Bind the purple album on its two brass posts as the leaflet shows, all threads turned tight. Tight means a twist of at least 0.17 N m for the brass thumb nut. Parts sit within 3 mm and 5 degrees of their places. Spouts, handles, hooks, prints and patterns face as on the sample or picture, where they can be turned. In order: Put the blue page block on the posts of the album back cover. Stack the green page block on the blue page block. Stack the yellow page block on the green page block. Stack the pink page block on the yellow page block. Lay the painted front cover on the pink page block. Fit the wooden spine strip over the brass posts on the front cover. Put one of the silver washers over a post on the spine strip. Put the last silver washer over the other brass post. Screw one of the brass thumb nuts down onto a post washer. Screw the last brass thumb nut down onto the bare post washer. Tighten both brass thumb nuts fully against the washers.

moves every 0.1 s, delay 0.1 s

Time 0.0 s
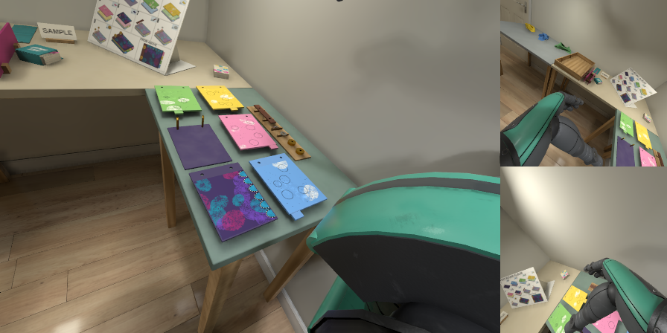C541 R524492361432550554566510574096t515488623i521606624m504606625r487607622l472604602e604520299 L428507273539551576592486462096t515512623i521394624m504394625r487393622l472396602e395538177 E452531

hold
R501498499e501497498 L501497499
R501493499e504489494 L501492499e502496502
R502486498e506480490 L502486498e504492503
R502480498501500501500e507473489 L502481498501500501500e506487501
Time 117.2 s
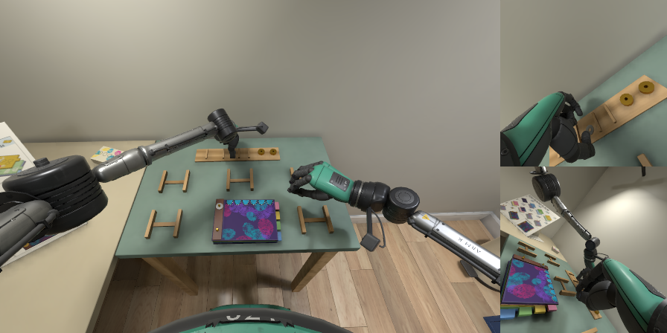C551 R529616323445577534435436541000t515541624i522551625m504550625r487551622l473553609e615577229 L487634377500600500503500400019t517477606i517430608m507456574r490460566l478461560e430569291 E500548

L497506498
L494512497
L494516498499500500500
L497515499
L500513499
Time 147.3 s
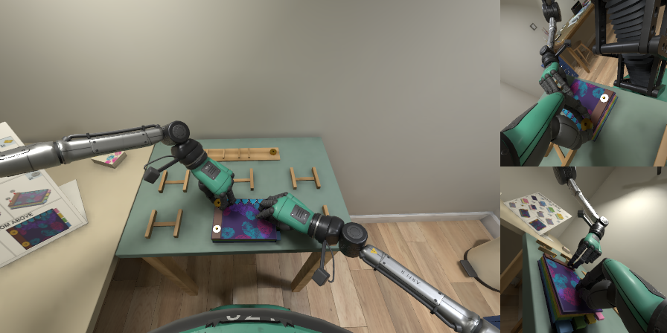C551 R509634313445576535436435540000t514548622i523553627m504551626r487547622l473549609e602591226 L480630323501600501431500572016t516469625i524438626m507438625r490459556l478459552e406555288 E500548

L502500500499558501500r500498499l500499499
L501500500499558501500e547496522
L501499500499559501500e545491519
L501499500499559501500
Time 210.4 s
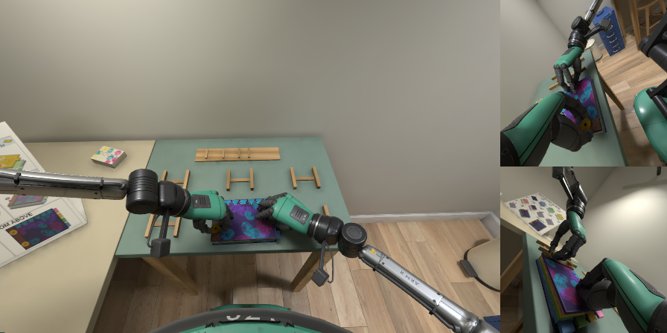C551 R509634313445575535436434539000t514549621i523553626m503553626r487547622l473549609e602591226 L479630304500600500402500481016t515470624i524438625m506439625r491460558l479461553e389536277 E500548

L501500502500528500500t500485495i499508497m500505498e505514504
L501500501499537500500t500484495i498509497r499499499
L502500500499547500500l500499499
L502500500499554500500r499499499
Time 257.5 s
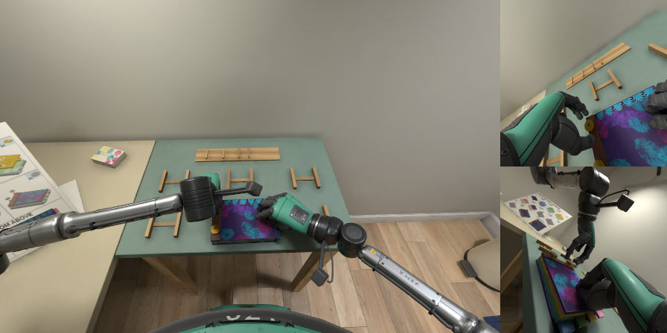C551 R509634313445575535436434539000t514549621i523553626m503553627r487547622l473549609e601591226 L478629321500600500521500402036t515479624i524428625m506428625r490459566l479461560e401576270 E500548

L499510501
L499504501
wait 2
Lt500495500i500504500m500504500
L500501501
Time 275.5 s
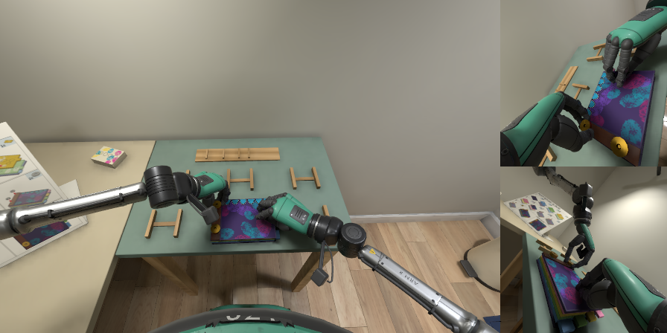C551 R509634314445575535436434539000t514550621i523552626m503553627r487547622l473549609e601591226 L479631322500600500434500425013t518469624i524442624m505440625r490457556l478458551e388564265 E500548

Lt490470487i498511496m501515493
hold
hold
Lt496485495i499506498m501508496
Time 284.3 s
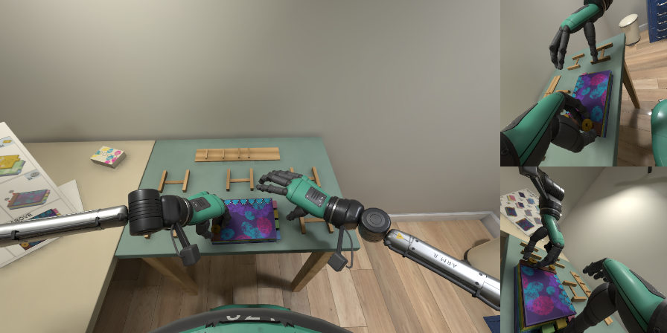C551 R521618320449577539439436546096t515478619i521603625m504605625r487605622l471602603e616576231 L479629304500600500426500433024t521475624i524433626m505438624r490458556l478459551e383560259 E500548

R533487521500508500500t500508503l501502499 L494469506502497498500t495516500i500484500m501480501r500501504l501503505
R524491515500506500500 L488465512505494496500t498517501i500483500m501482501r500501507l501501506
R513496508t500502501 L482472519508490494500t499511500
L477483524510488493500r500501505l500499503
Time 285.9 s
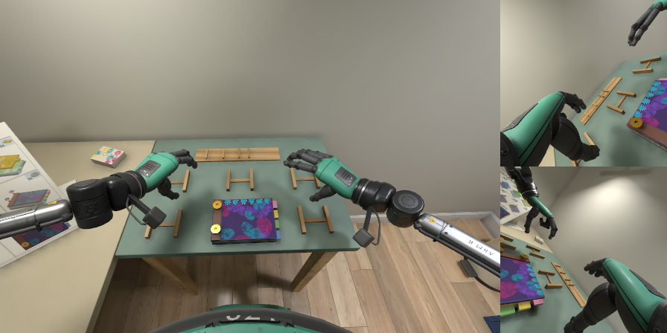C551 R534614328453577544444436553096t515487623i521607624m504608625r487608621l472606601e618572230 L458611329517592536461539417073t515498624i524410625m507409626r490459566l478461559e375549244 E500548

hold
L500500499
hold
hold
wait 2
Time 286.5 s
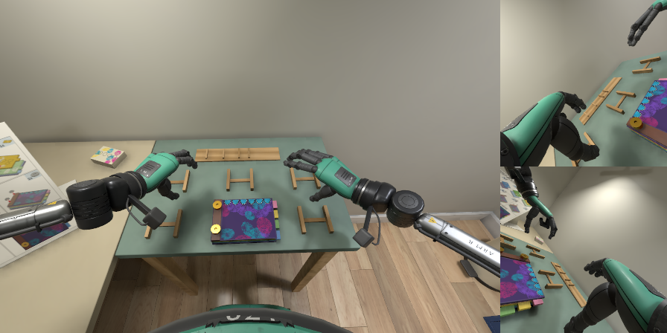C551 R534614328453577544444436553096t515487623i521607624m504608625r487608621l472606601e618572230 L458611328517592536461539417073t515498624i524410625m507409626r490459566l478461559e375549244 E500548

hold
hold
hold
hold
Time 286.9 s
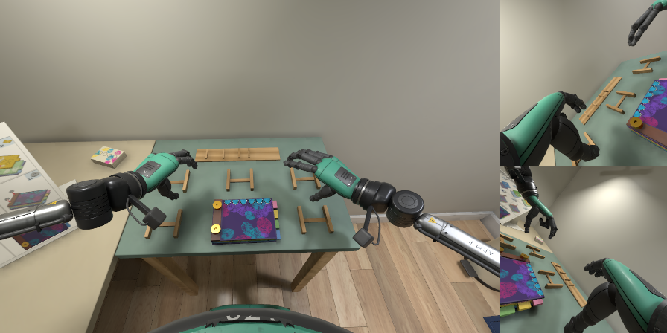C551 R534614328453577544444436553096t515487623i521607624m504608625r487608621l472606601e618572230 L458611328517592536461539417073t515498624i524410625m507409626r490459566l478461559e375549244 E500548

hold
hold
hold
hold
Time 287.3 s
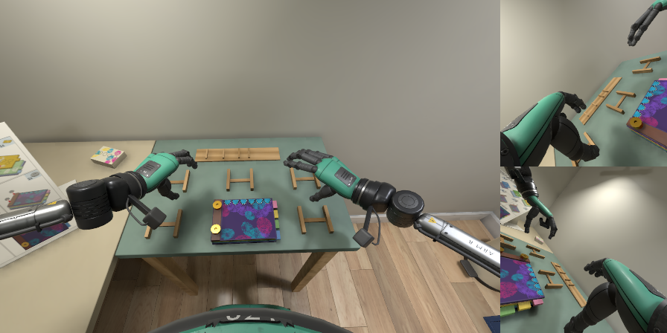C551 R534614328453577544444436553096t515487623i521607624m504608625r487608621l472606601e618572230 L458611328517592536461539417073t515498624i524410625m507409626r490459566l478461559e375549244 E500548

done
